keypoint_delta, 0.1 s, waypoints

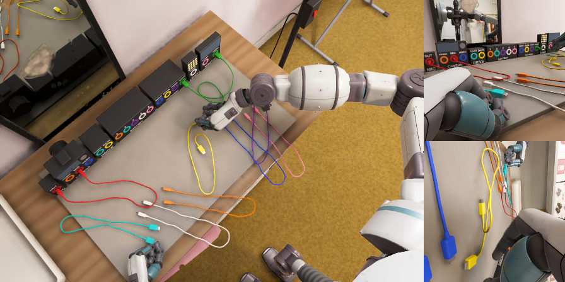R -33 1028 440, -66 64 38, -51 -2 -86, 19, tips 21 30 153, 22 86 155, 9 54 93. L -187 1101 -30, 31 81 50, 54 29 -80, 0, tips 48 -78 127, 30 -52 80, 8 -50 80. Base. Camera 1095, 0 95 31, 100 0 0

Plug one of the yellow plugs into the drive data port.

R489501485527500526510500528t500500500i500500500m500500500 L498511500505498501505498501t499499499i500500500m500501502 B500500500
